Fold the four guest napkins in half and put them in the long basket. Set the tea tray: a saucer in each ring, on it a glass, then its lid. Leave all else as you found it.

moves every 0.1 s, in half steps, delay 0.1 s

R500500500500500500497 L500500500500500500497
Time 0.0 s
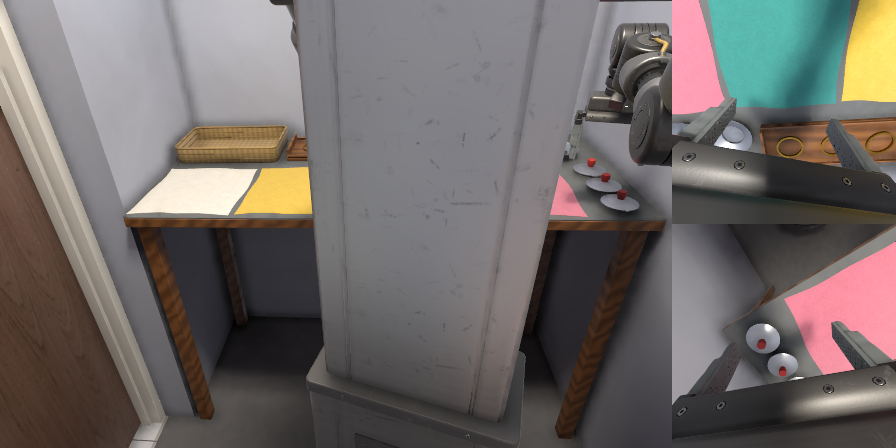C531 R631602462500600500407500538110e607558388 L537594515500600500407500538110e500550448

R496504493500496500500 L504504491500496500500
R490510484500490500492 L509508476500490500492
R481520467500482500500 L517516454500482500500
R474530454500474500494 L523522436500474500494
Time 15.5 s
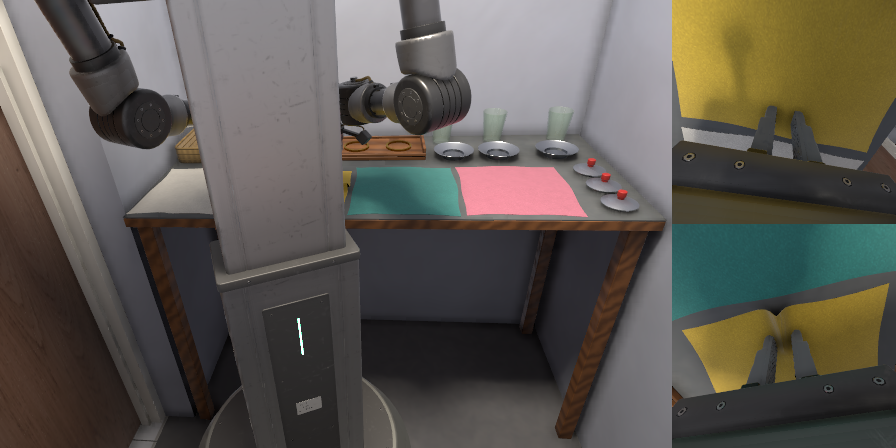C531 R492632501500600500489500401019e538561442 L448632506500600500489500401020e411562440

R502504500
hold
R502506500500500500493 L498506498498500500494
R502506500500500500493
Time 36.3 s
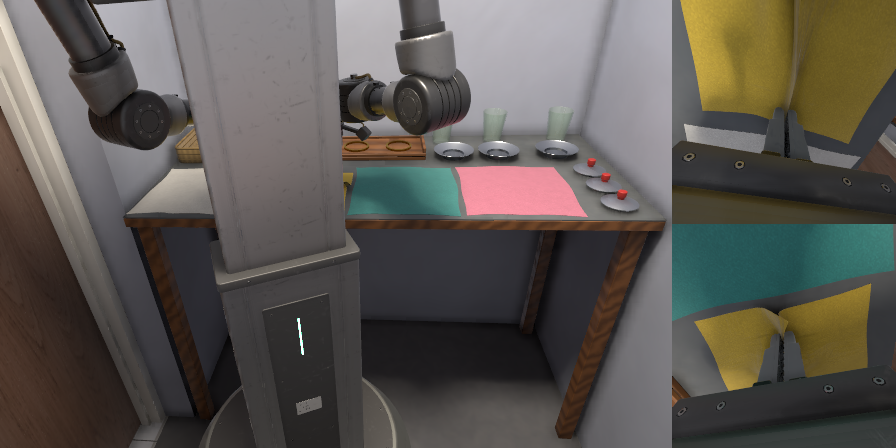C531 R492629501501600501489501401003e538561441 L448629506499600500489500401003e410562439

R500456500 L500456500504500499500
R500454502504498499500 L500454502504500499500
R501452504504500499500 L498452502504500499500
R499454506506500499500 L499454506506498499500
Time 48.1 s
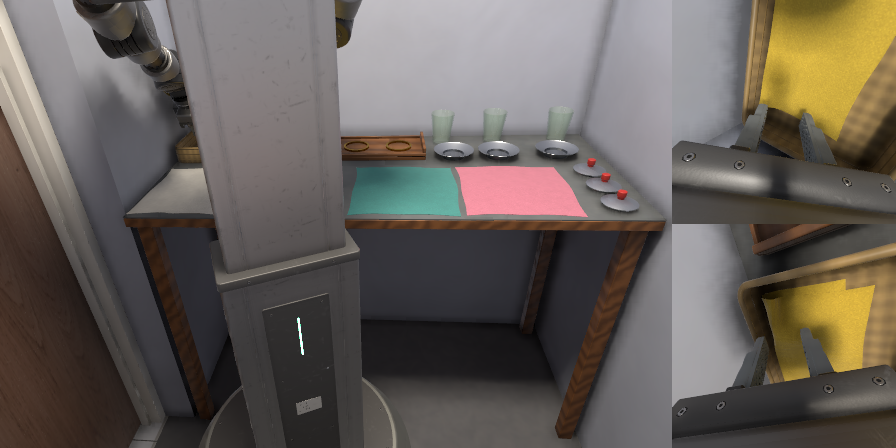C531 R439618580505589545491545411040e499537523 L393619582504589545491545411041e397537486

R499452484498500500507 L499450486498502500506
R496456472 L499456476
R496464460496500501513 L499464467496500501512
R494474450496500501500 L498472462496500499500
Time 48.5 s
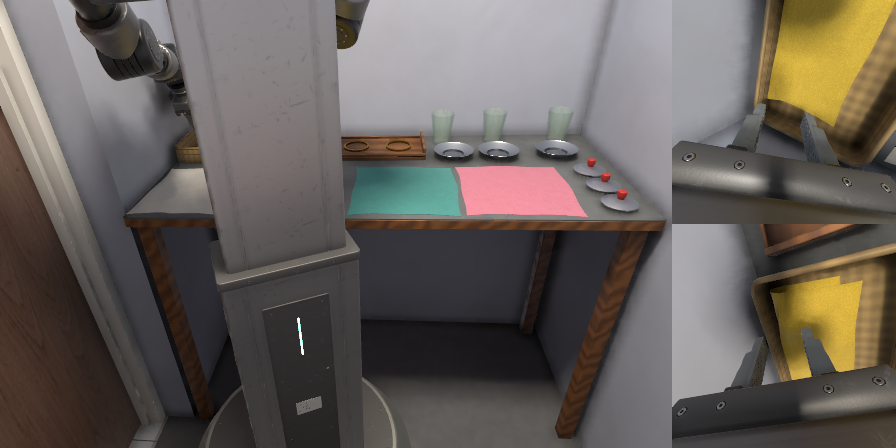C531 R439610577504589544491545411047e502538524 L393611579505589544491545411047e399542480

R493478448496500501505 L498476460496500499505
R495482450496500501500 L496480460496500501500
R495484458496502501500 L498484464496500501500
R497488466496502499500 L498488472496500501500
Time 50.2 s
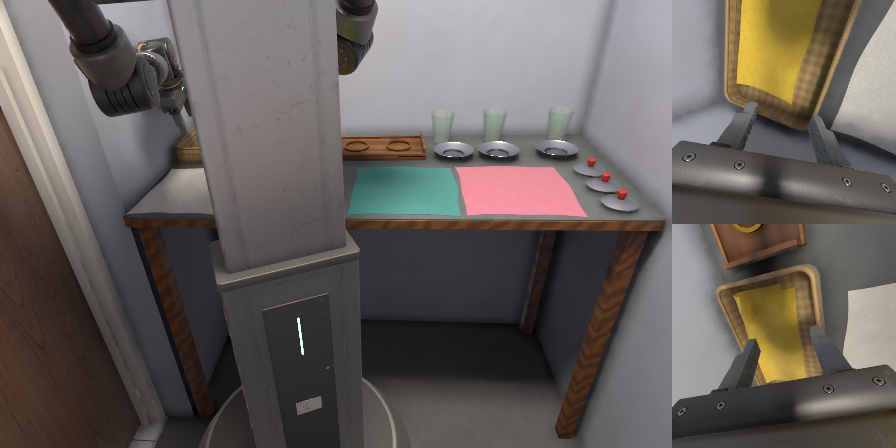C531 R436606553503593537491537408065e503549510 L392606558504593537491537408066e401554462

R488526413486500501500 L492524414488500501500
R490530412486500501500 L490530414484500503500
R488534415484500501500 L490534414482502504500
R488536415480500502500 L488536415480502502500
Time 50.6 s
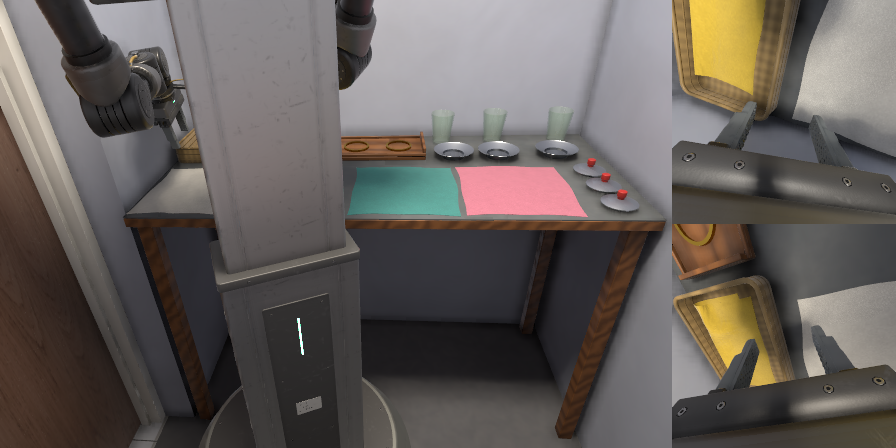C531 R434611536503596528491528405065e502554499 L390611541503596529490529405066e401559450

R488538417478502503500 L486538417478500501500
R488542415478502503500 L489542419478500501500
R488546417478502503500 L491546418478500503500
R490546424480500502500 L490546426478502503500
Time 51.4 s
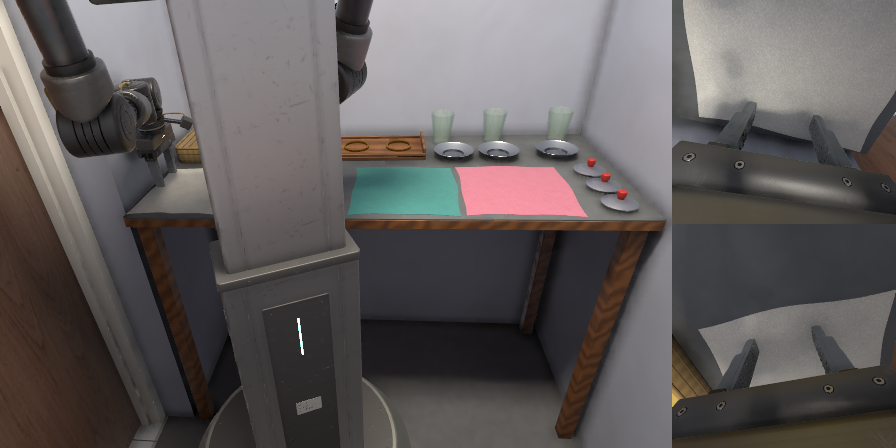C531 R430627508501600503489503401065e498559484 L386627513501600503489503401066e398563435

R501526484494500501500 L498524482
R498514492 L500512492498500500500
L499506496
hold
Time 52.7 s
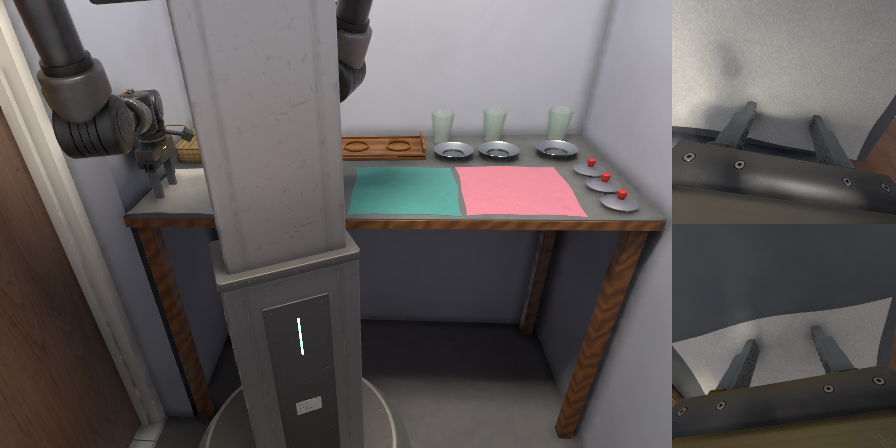C531 R430632505500600500489500401065e498558485 L386632510500600500489500401066e397563434

R500506500
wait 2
R500506500500500500494 L500508500500500498494
L500506500
L500506500500500500494
hold
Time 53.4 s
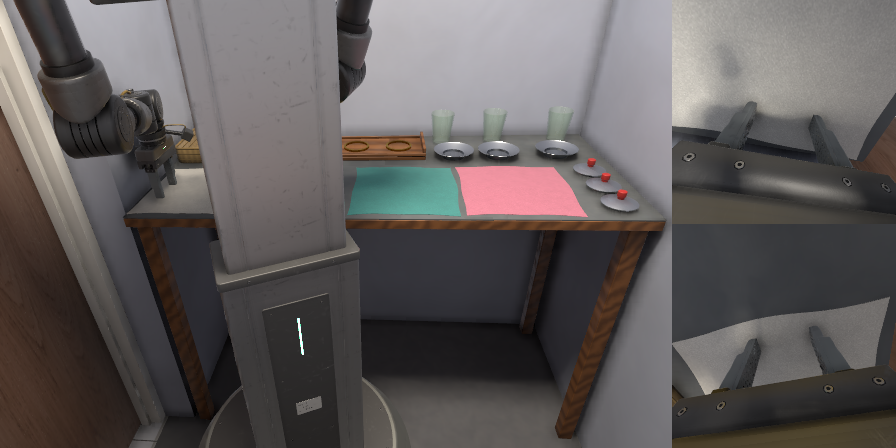C531 R430632505500600500489500401060e498558485 L386632510500600500489500401061e397563435

R500506502500500500495 L500506500500500500494
L500508500
R500506502500500500494 L500508500500500498495
hold
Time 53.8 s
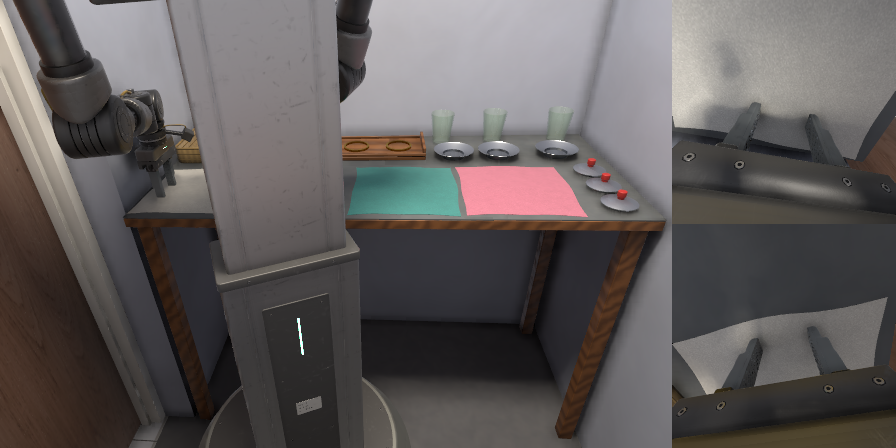C531 R430632505500600500489500401052e498558485 L386632510500600500489500401052e397563434

R500504500500500500494 L500506500500500500494
hold
R500506502500500500495 L500506500500500500494
hold
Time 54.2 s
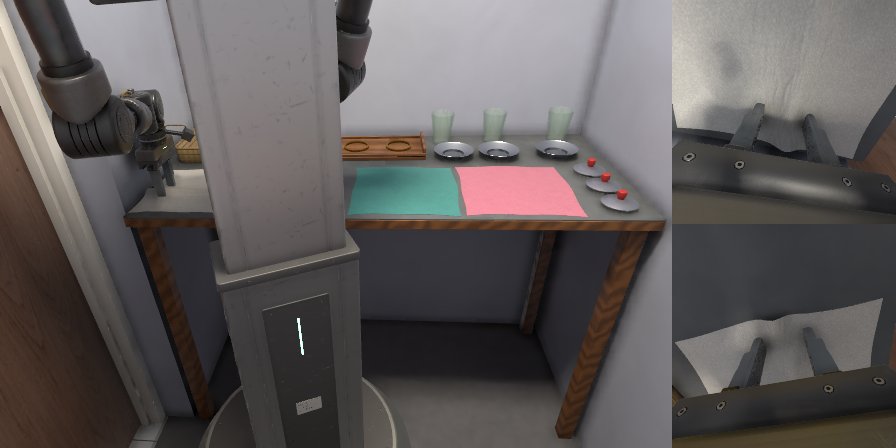C531 R430632505500600500489500401042e498558485 L386632510500600500489500401043e397563434

R500506502500500500495 L500508500500500498495
hold
R500506502500500500494 L500506500500500500494
hold
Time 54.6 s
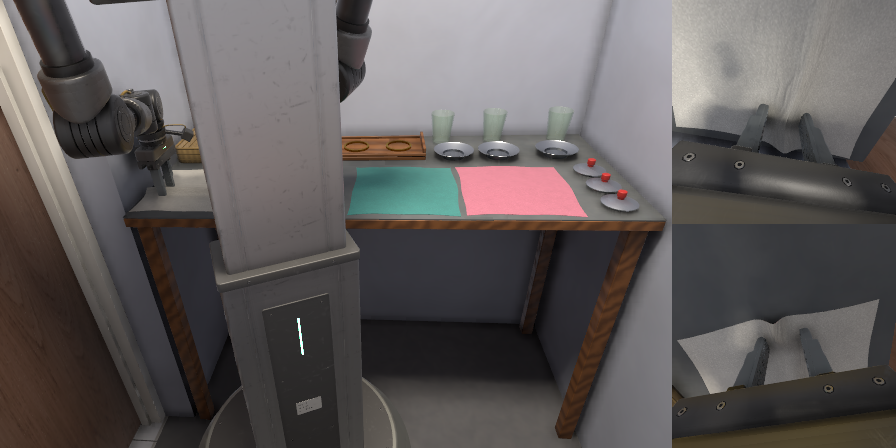C531 R429632505500600500489500401034e498558485 L386632510500600500489500401034e397563434

R502506502500500500494 L500508500500500500495
hold
R502506500500500500495 L500506500500500498494
hold
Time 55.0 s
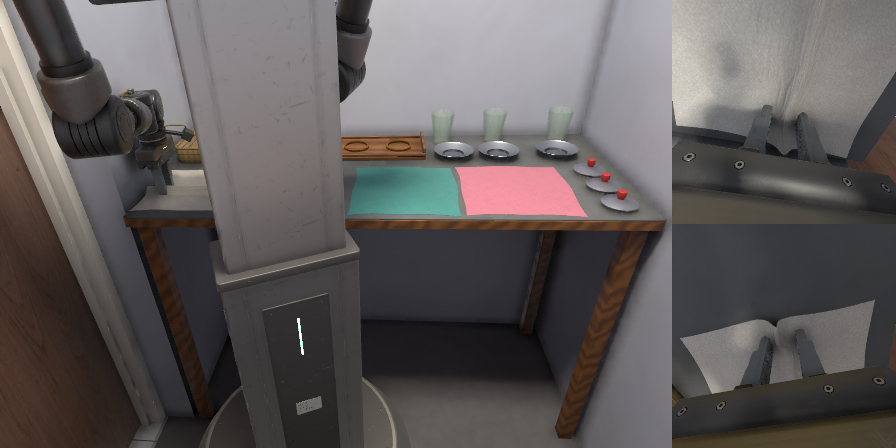C531 R429632505500600500489500401025e498558485 L386632510500600500489500401025e397563434

R502506502500500500494 L500506502500500500494
hold
R502506502500500500495 L500508500500500500495
hold
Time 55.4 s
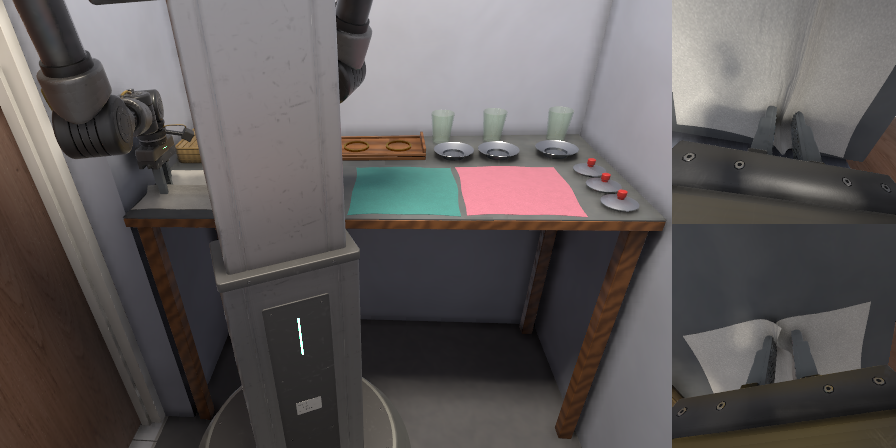C531 R429632505499600500489500401016e498558485 L386632510500600500489500401016e397563434

R502508502500500498494 L500506500500500498494
hold
R502506502500500498494 L500508500500500500495
R502506502500502500494 L500508500500500500495
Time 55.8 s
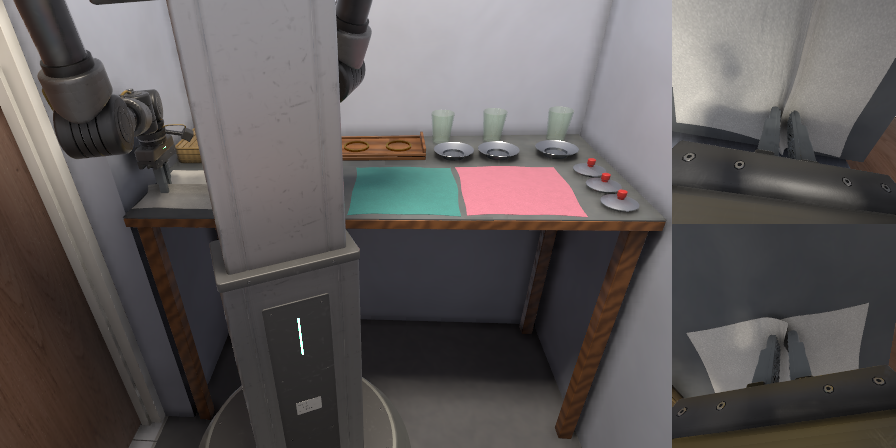C531 R429632505500600500490500401007e498558485 L386632510500600500489500401004e397563434

R502506500
L500506500
hold
hold
R504508499500500500490
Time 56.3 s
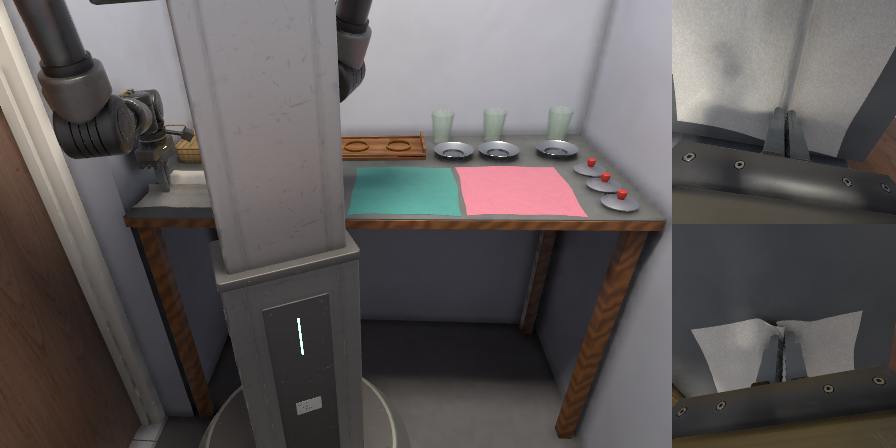C531 R429632505500600500489500401006e498558485 L386632510500600500489500401002e397563434

L500508500
R504508499
hold
L500506500
hold
R504506499
hold
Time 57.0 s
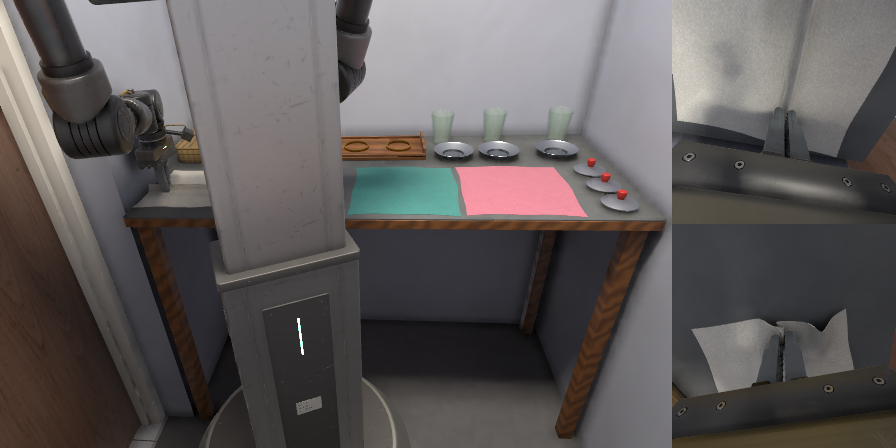C531 R429632505500600501489500401005e498558485 L386632510500600500489500401002e397563434

L500508500
hold
R502508500 L500506500
hold
hold
L500508500
hold
hold
R504506501 L500506500
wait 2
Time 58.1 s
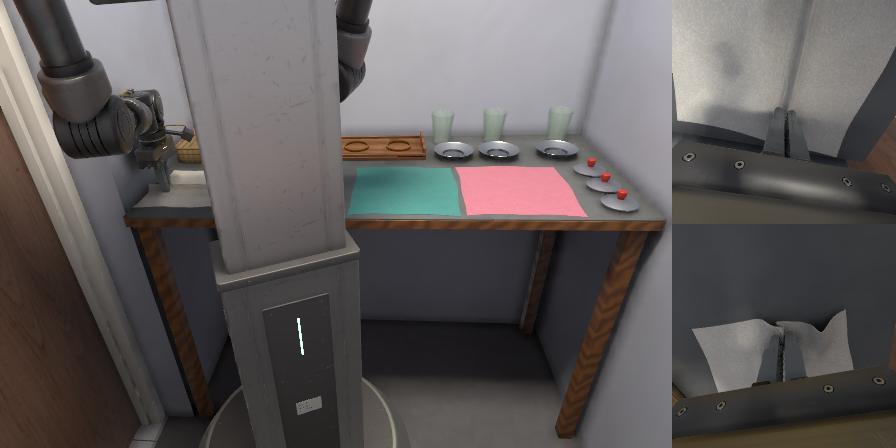C531 R429632505500600501489501401005e498558485 L386632510500600500489500401002e397563434

R504508499 L500508500
hold
hold
L500506500
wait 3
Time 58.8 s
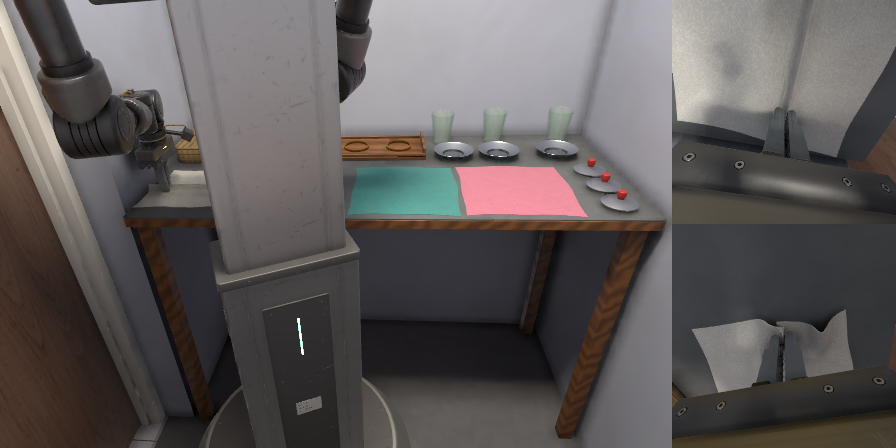C531 R429632505500600501489501401005e498558485 L386632510500600500489500401002e397563434

L500508500
hold
hold
L500506500
hold
hold
L500508500
hold
R502506502
L500506500
R502508500
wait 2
L500508500
R504506499
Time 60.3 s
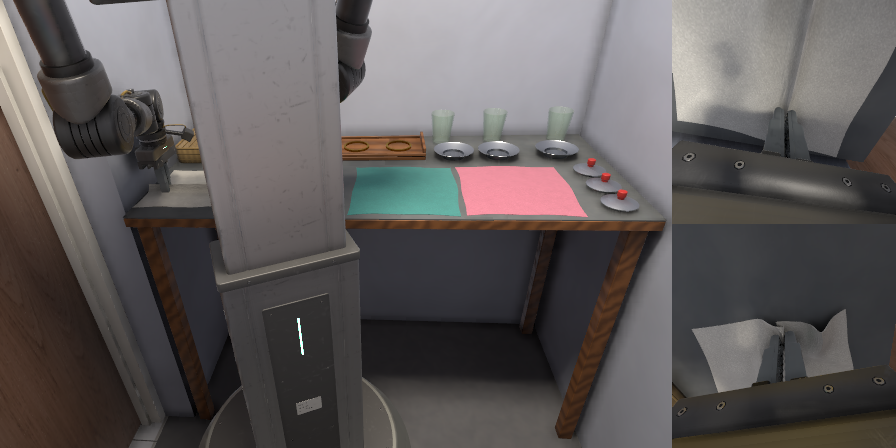C531 R429632505500600501489501401005e498558485 L386632510500600500489500401002e397563434

hold
hold
R502508502 L500506500
hold
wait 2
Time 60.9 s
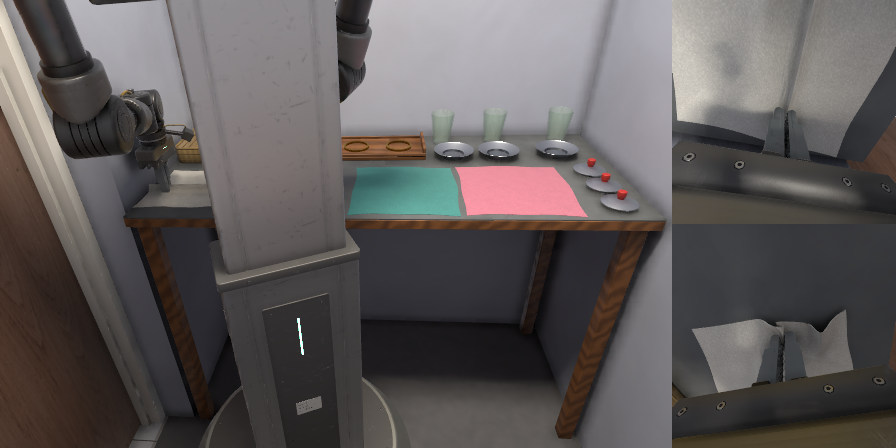C531 R429632505500600500489500401005e498558485 L386632510500600501489501401002e397563434

L500508500
R502506502
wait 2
R505500503 L500500502
R505492505502500500500 L501490504502502500500
R508482509506500499500 L502478508506502499500
R509472512508500498500 L502466510508500498500
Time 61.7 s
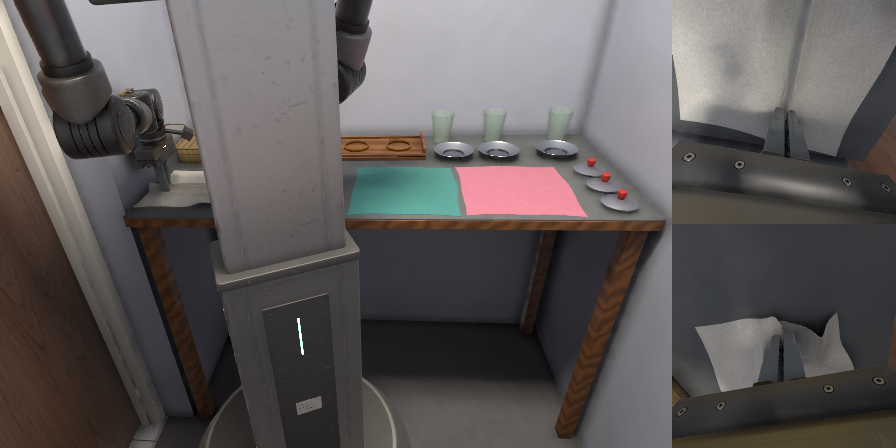C531 R429630505500600501489501401002e498559484 L386631510500600501488501401002e397564434

R509460512510498498500 L502458512510498500500
R509454514510498498500 L503454514510498500500
R510456516512498498500 L501454516512498499500
R508456521512500498500 L502456520512498499500
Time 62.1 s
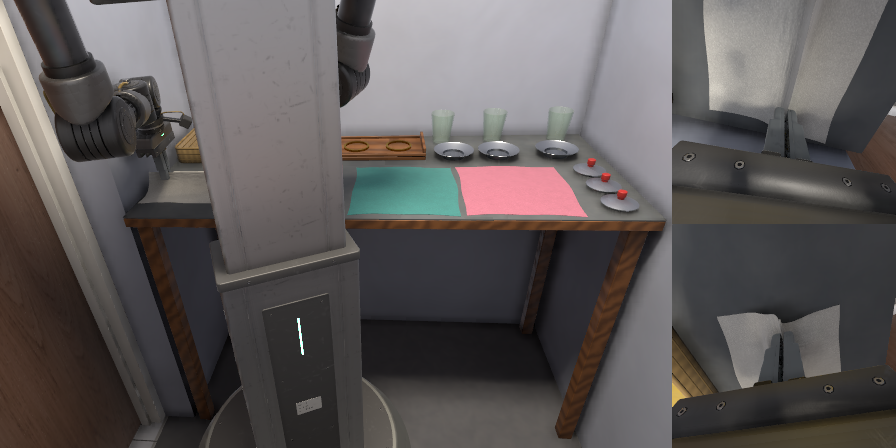C531 R431622509500600508490508401002e500560482 L387622513501600509489509401002e399564432

R510460527514500497500 L503458524514498499500
R511460530514500497500 L504460530514500499500
R512464536516500497500 L506462536516500499500
R513468540518500496500 L506466540516500499500
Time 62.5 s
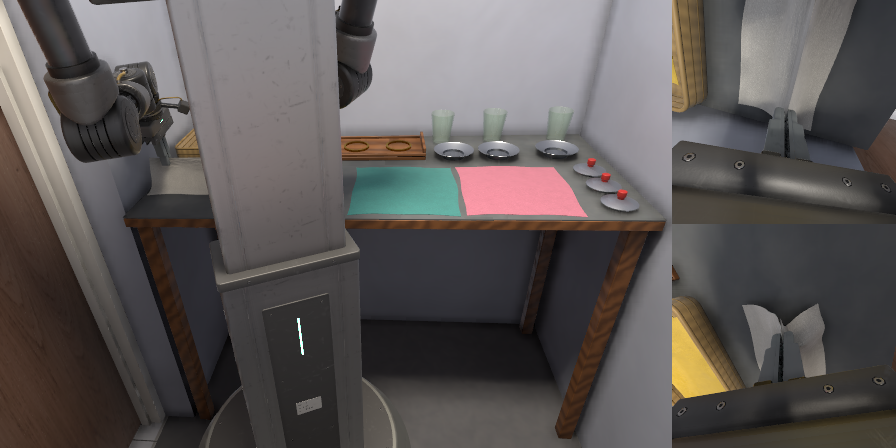C531 R432615513501599516490516402002e501560482 L388615518503599516489517402002e401564432

R513472544518500496500 L507468543518498498500
R513474544518500496500 L506470546518498500500
R512474547518500496500 L506470548518500500500
R514474546518500496500 L506472546518500500500
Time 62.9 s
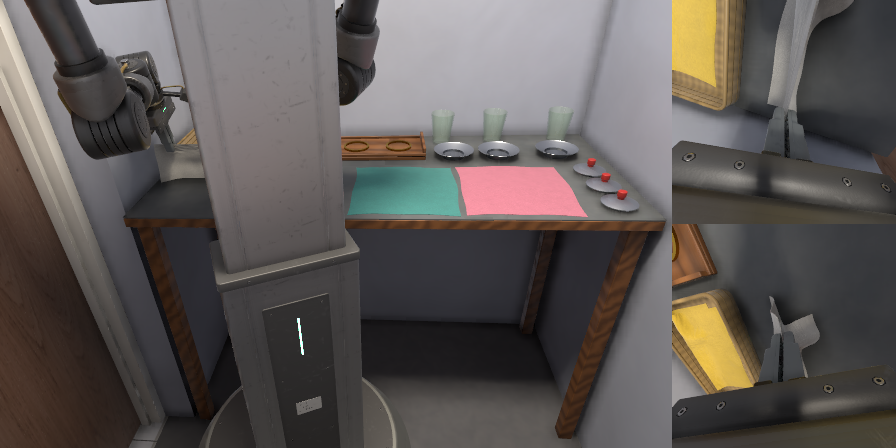C531 R434609521502596527490527404002e503559486 L390609526504596528490528404002e404563434

R512474545516500497500 L505474544516500499500
R512478538514500497500 L506478540514498499500
R511482530512502498500 L505482532512500499500
R507488523510502498500 L501486522511500502500
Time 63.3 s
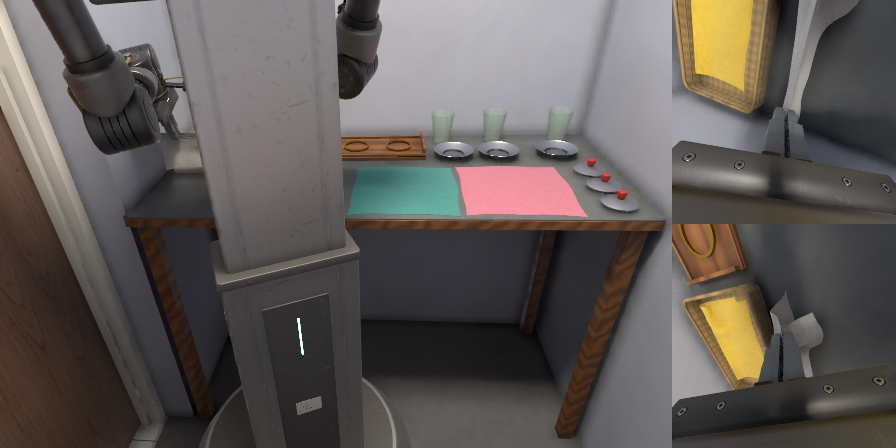C531 R436604529503593537491537407002e505558493 L392605534505593537491537408002e407562438

R505494513 L499492513
R503498505
hold
hold
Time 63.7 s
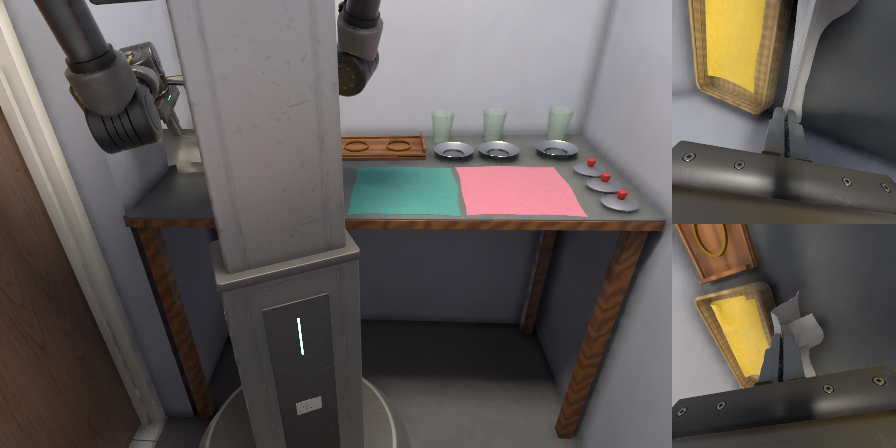C531 R436603531504592540491540409002e506557495 L392603536505592540490540409002e408562439

hold
hold
hold
hold
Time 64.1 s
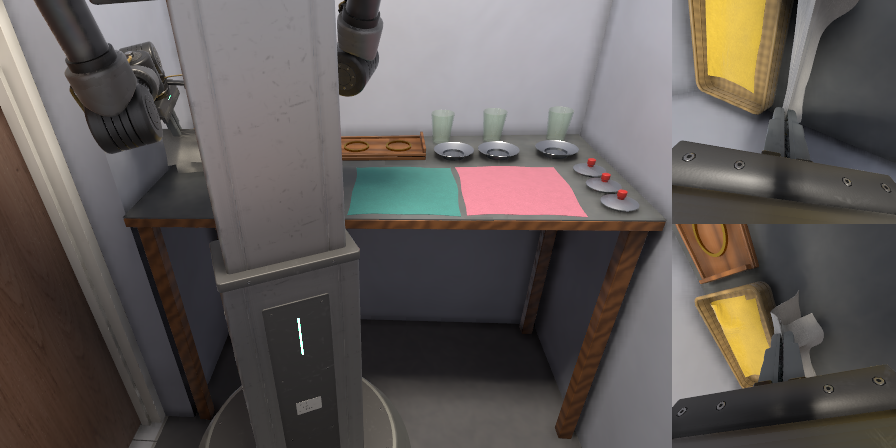C531 R436603531504592540491540409002e506557495 L392603536505591540490540409002e408562439

hold
hold
hold
hold
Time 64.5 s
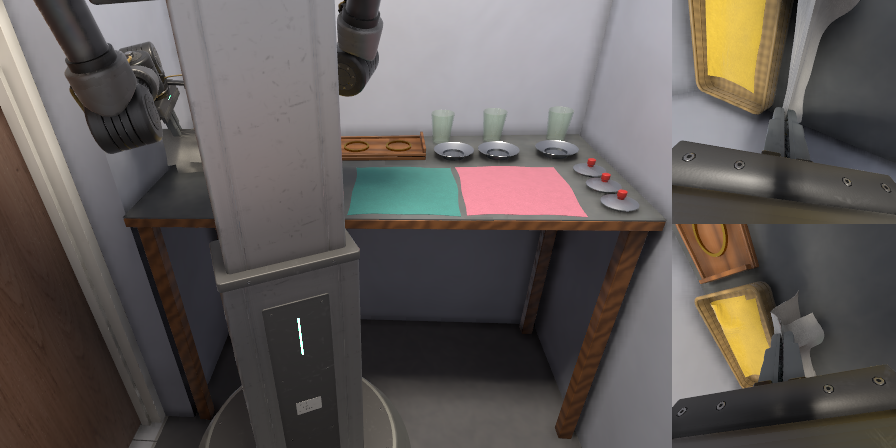C531 R436603531504592540491540409002e506557495 L392603536505591540490540409002e408562439

R504504507 L497500507500498500500
R505504513502500498500 L499500513
R505506522 L498500521
R504506528 L500502527500498502500
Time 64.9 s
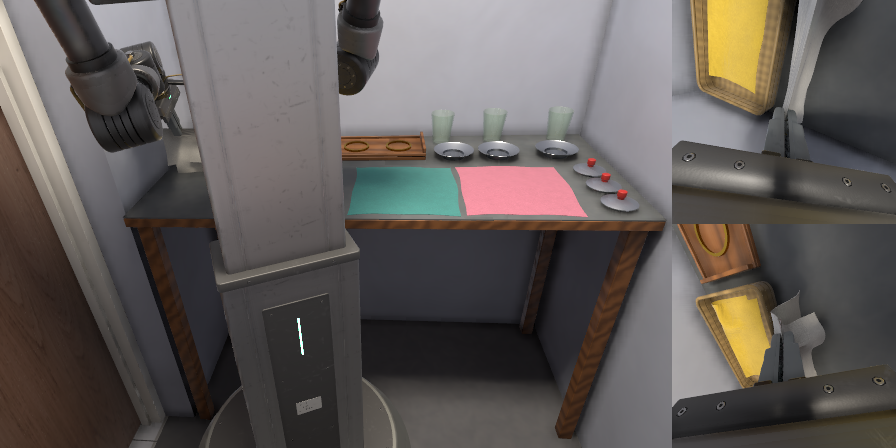C531 R436603533504591540491541409002e506556496 L392603537505591540491540409002e408562440

R505506534 L501504533
R506506536 L502504536
R504506538502500498500 L500504537502500500500
R504506538 L502504538
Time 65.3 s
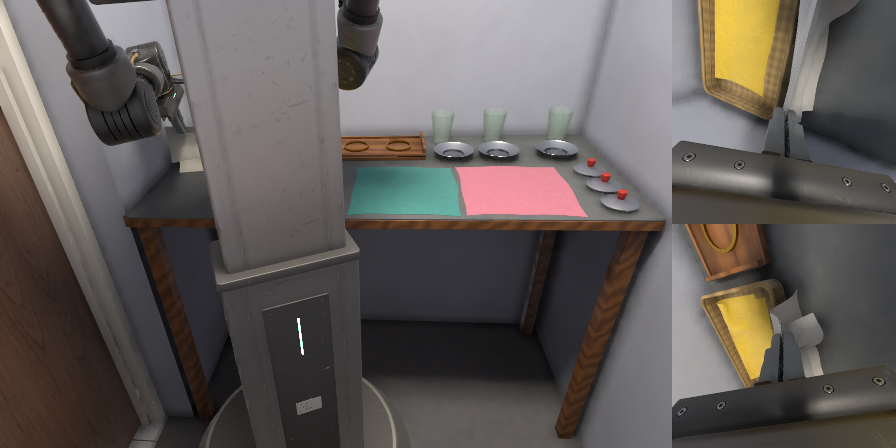C531 R437604539504591540491541409002e506555500 L393604543504591540491540409002e406561444

R506506540 L502506538
R506506538 L502506538502498502500e480490529
R506508538502500500500 L502506536e475492528
R504508538 L500506537e478490529
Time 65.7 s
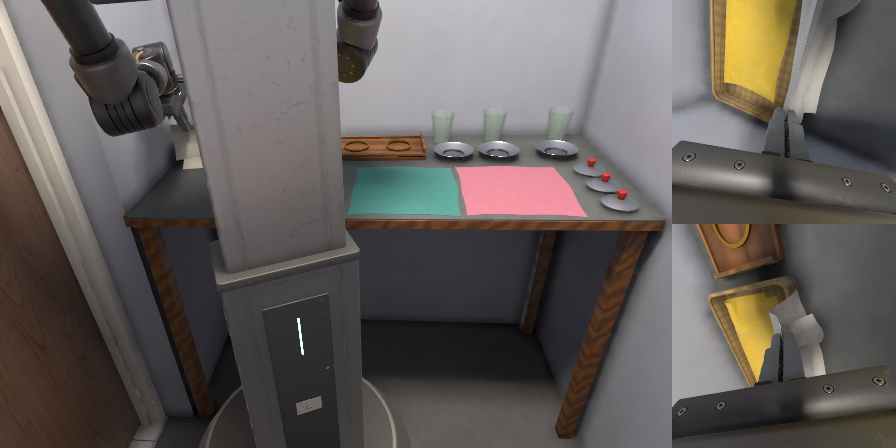C531 R438605546505591541492541409002e506552505 L394605550504591541491542409002e405559451

R504512536 L502508536e488488531
R504510538 L502510536
R506514538 L503512534
R506514538 L503512534
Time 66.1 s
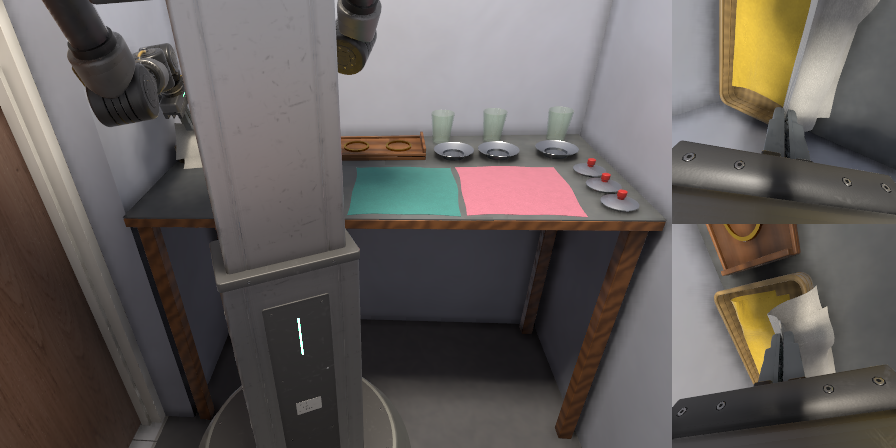C531 R438607553505591542492542410002e506549511 L394607557504591542491542410002e402557456

R506514536 L503512534
R505514534 L501514535
R505516534 L501516535
R506518536 L501516533
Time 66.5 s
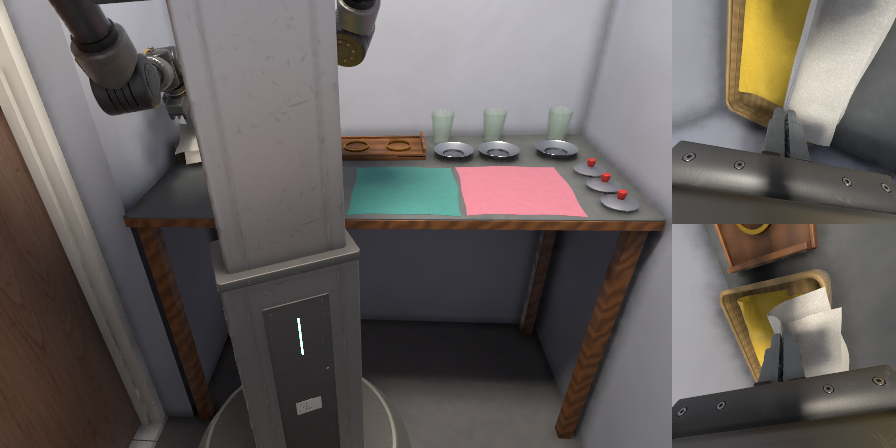C531 R439610559505591542492542410002e506546515 L395610564504591541491542410002e401554463

R505518534 L501516533
R505518534 L501516533
R505520532 L501518533
R505522532502502500500 L502520528
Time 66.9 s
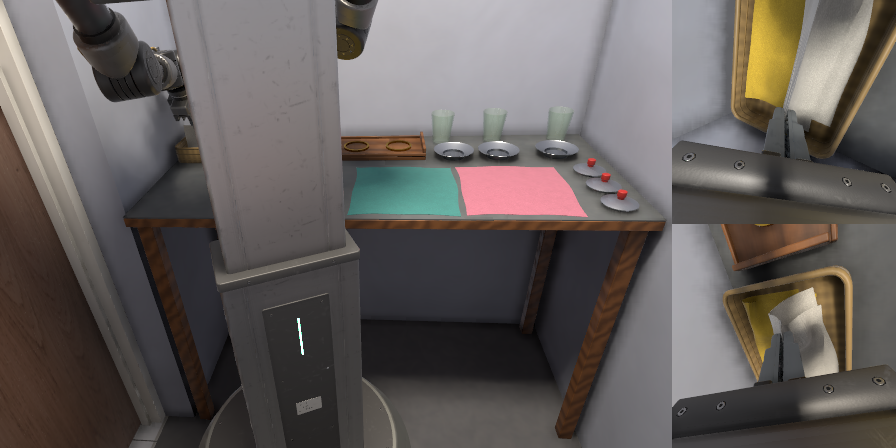C531 R439613566505591542492542410002e505543519 L395613570504591541491542410002e400549470

R504524530 L502524528
R504524528 L501524526
R503524526500500500500 L499524525
R505524522 L498522521
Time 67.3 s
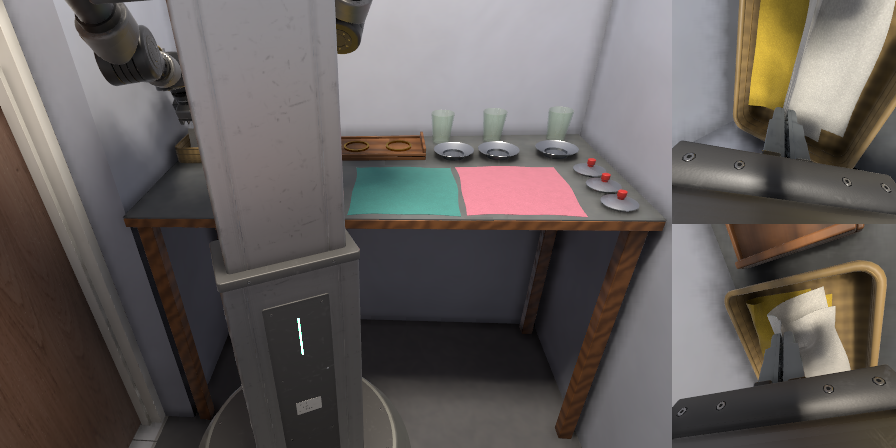C531 R440618571505591542491542410002e502540522 L396618576504591542491542410002e399544478

R504518518 L499518516
R503512514 L501512512
R504508507
R503504503
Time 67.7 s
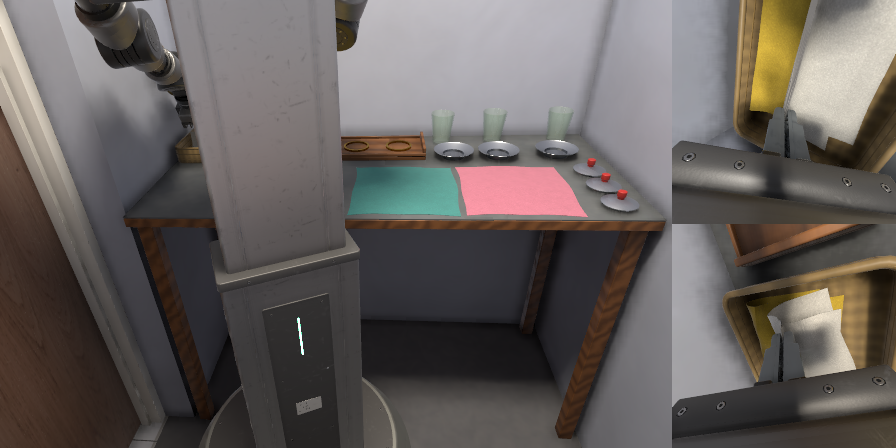C531 R440621574504591542491542410002e500538523 L396621579504591542491542410002e398537486

hold
hold
R502500500500500500518 L498500500502500500518
hold
R502500502
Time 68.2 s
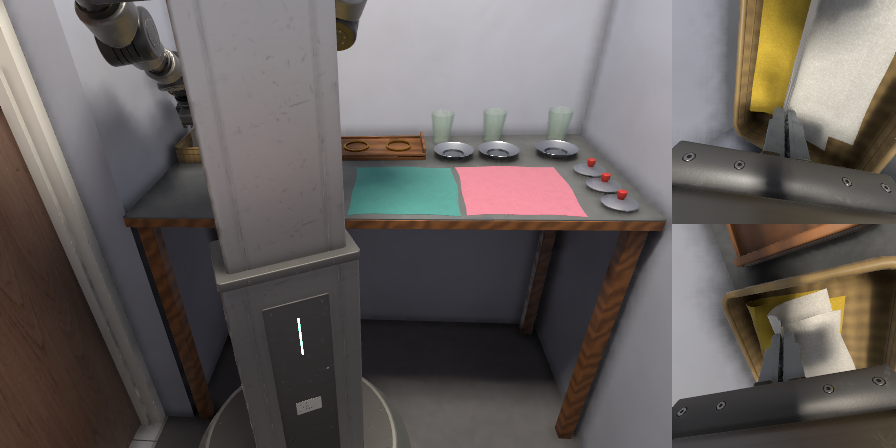C531 R440621574504591542491542410002e499538523 L396621579504591542491542410002e398536486

hold
hold
hold
R500500500500500500520 L500500500500500500520
